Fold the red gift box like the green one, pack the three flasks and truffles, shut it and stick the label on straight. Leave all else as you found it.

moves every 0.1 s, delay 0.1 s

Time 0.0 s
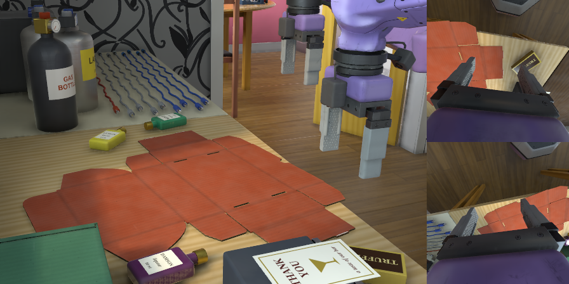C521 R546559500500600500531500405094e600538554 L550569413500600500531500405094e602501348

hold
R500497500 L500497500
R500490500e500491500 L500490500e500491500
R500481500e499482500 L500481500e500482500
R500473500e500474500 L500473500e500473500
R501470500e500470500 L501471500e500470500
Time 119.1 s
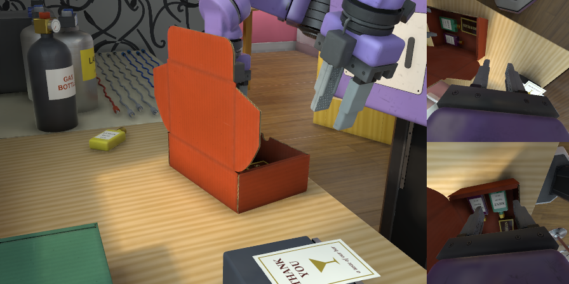C521 R504572479499600500584501555064e499510563 L541551407483595526552531421036e631515375

R449484546500519499500e510504543
R444491546501524499500e509509539
R442494543501526500500 L500500499
R441497539501527500500
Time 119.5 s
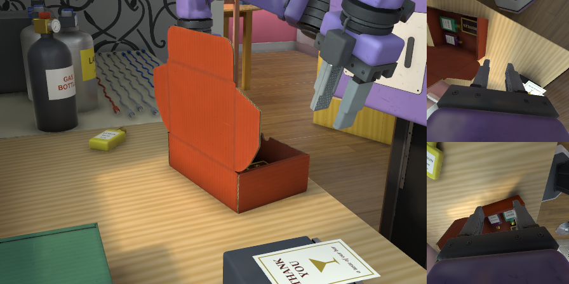C521 R488568492500600499593500536064e501511576 L541551408483595526552531421036e631514375

R440500530501527500500
R438503518501527500500
R437506508501527501500e494503486
R436507502501527501500
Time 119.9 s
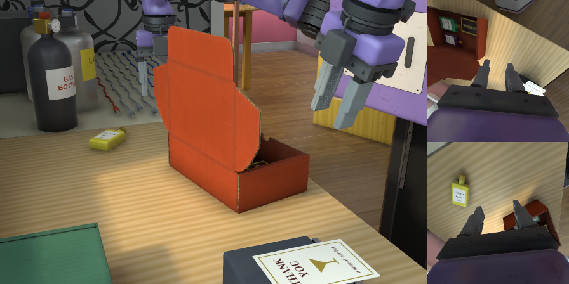C521 R467568500501600500600499504064e502512577 L541551407483595526552531421036e631515375

R436509500500527501500 L500500500
R437509499500526501500
R444520499500525501500
R456539499500522501500e489516474
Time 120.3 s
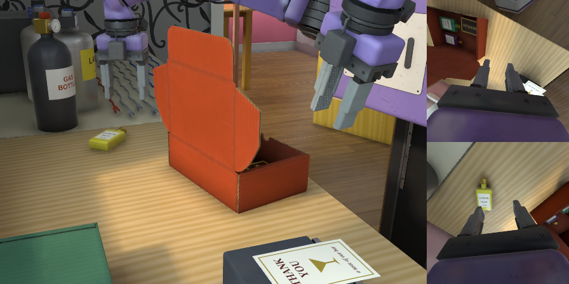C521 R449572500501600500597499477064e499513568 L541550408483595526552531421036e631515375

R472546499500517501500e491519483
R485537499
R493520499500505501500
hold
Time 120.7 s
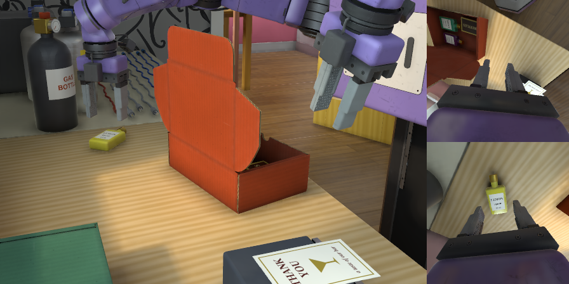C521 R443582500501600500594499466064e496518564 L541551408483595526552531421036e631515375

hold
hold
hold
R501515499500501501500
R501528498
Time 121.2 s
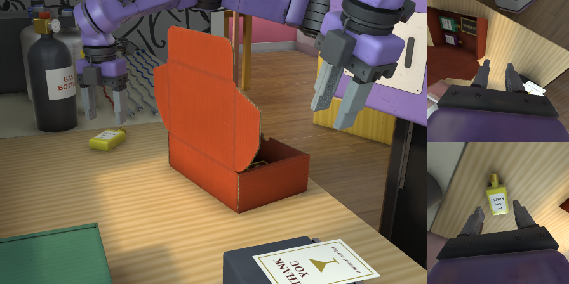C521 R443583499500600500594500465064e496518563 L541551408483595526552531421036e631515375

R501535498
R500533499
R500523500
R500514500
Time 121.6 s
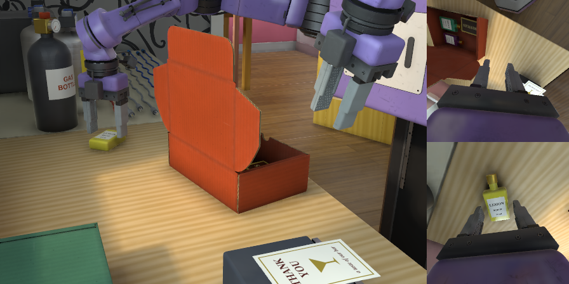C521 R443592499500600500594500465064e496521562 L541551407483595526552531421036e631515375

R500506500
R500503500
hold
R500501500500500500489
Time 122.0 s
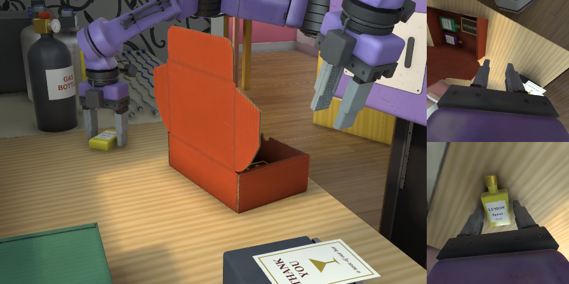C521 R443595499499600500593501465064e495522562 L541551408483595526552531421036e631515375

hold
hold
hold
R500499500500500500497
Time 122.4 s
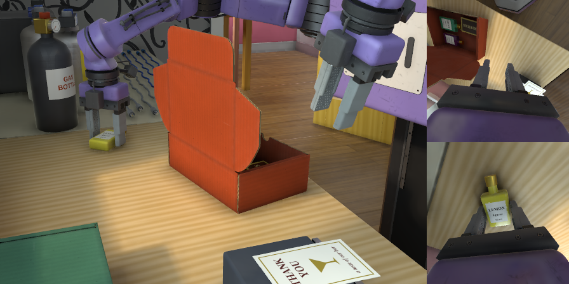C521 R443595499499600500593501465050e495522562 L541551408483595526552531421036e631515375

hold
R500499500500500500497
hold
R500500500500500500497
hold
R501497500
R501492500e500501502
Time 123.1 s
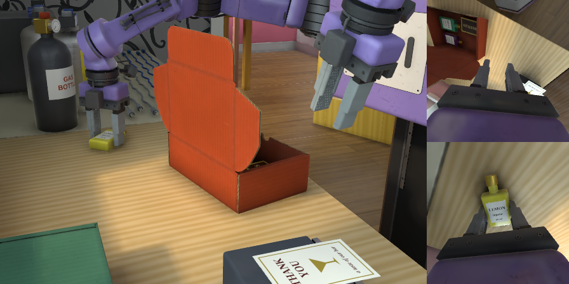C521 R443595499500600500594501465048e495522562 L541551408483595526552531421036e631515375

R501479500
R500461500
R500456500
R500465500
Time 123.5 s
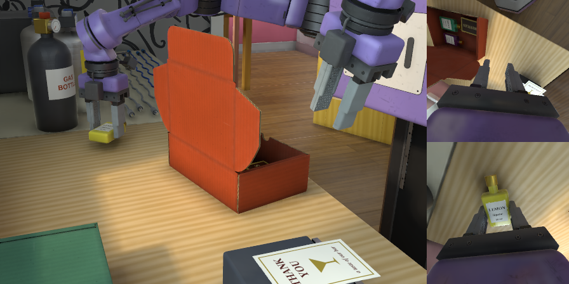C521 R443586499499600500593501465048e496519563 L541551408483595526552531421036e631515375

hold
hold
hold
hold
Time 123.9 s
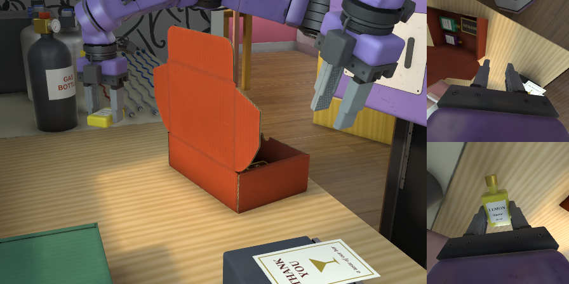C521 R443582499500600500593501464048e497517563 L541551408483595526552531421036e631515375

hold
R508480501500495501500
R517463501500490502500e507487516
R537460502499484503500e510487529
R555470504499481503500
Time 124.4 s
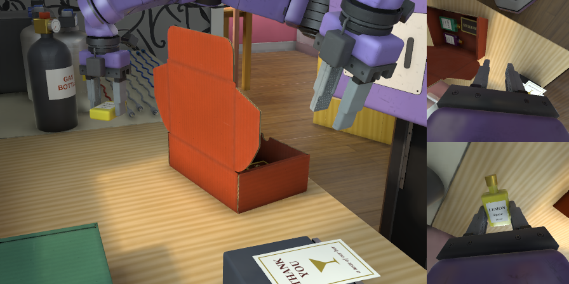C521 R447574499498600500596502472048e498514567 L541551407483595526552531421036e631515375

R568483504500479504500
R573490504500478504500
R573493497500478503500
R569495488500478503500e507498515
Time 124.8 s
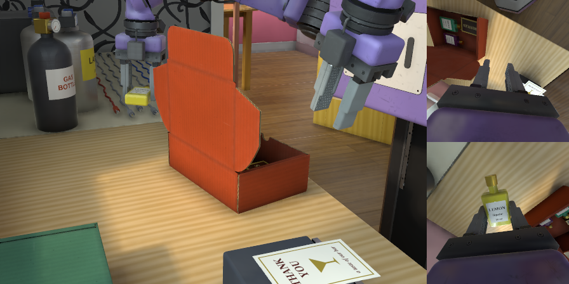C521 R468570500493600498600507494048e503513579 L541551408483595526552531421036e631515375

R561497470500479502500e499494493
R553499454500481503500e492490472
R547500442500481502500e489485456
R544500436500482503500e489485446
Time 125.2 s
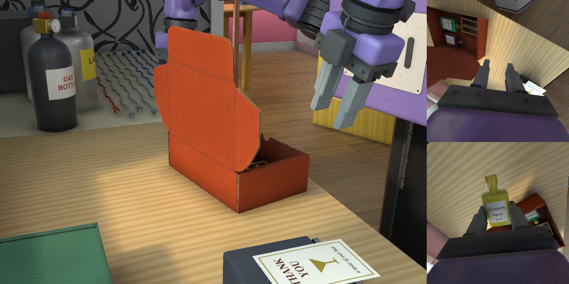C521 R485569489490599497598510515048e501510574 L541550408483595526552531420036e631515375

R544500435499482502500e491487442
R543500434499482503500e494489439
R543500434499482503500e497491437
R543500434499482503500e501494435
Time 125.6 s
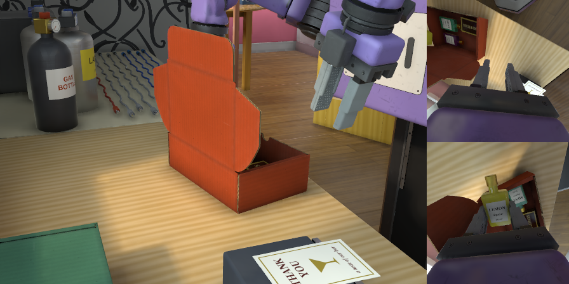C521 R498569469488599495593513533048e499506556 L541550408483595526552531420036e631515375

R543500433499482503500e505496434
R542502434499482503500e509499434
R537512440499485502500e509507439
R528526448499488502500
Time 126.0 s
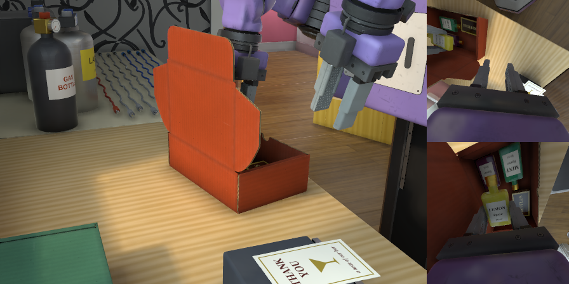C521 R511570450486599493585516550048e501505535 L541551407483595526552531421036e631515375

R515545460
R503557472e500533468
R497554484
R496542492
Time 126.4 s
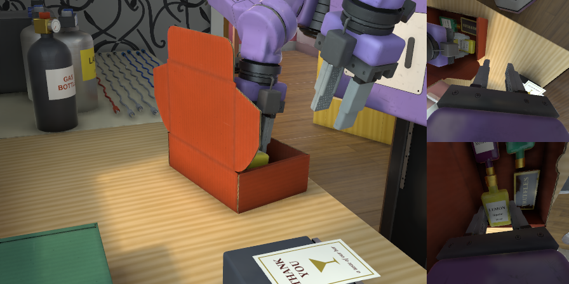C521 R514584439486599492582516555048e502513524 L541551407483595526552531421036e631515375

R498529497
R499521500
R500514500
R500510500
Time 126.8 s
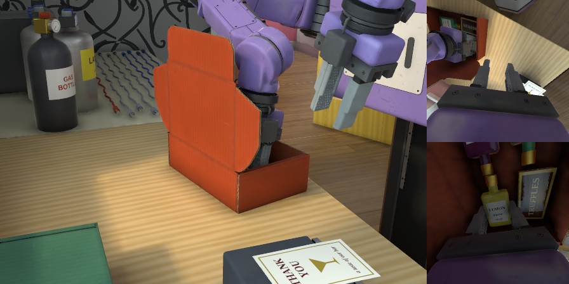C521 R514592438486599491582517555048e502517522 L541550408483595526552531421036e631515375

hold
hold
hold
hold
R500500500500500500506
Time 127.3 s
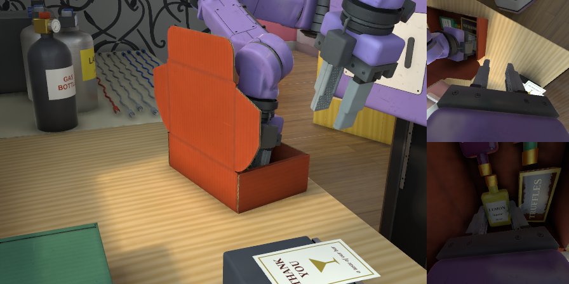C521 R514593438486599491582517555048e502517522 L541551408483595526552531421036e631515375

hold
hold
hold
R500493501
R501481501e500493504
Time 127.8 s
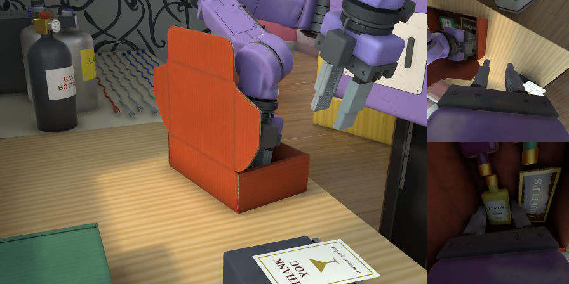C521 R514593438486599491582517555054e502517522 L541551407483595526552531421036e631515375

R503464503e501484508
R508447506e504473510
R505442517500501498500e501470522
R496449534500503496500e496474539
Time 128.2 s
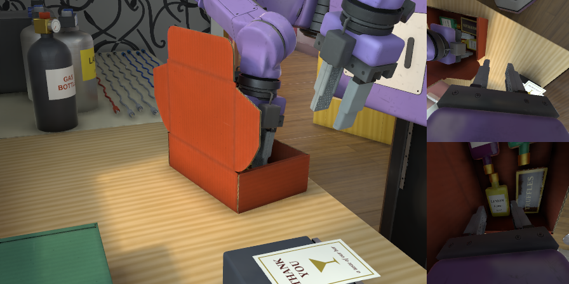C521 R515580440486599491582517555054e502511525 L541551407483595526552531421036e631515375

R485460550500505493500e490484556
R477469561500507491500e489491568
R474473566500508490500e491496573
R473474568500508489500e496500574
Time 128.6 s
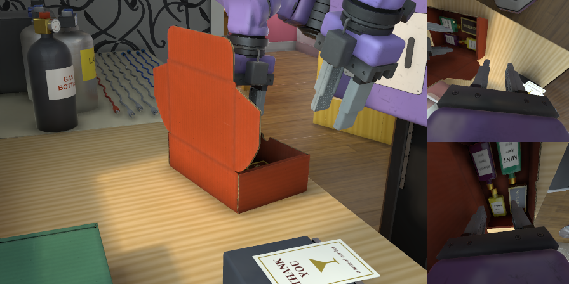C521 R510569456493599491586511550054e499507543 L541551408483595526552531421036e631515375

R473475568501508489500e501502572
R473475568501508489500e506505570
R477479557501506491500
R485486539
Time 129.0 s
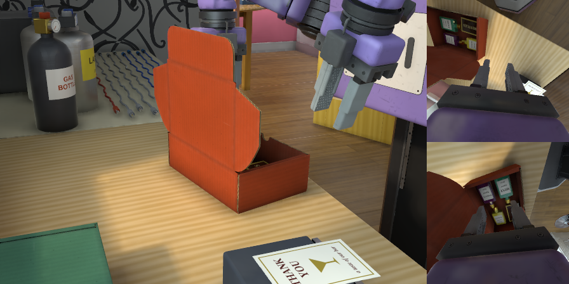C521 R501560478504599491591501542054e500508565 L541551408483595526552531421036e631515375

R493493520501502497500
hold
hold
hold
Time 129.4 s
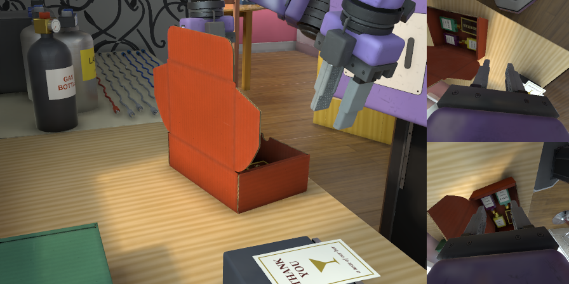C521 R500559481505599491591499541054e501508570 L541551407483595526552531421036e631515375

hold
B496500501
B484500504
B467500508
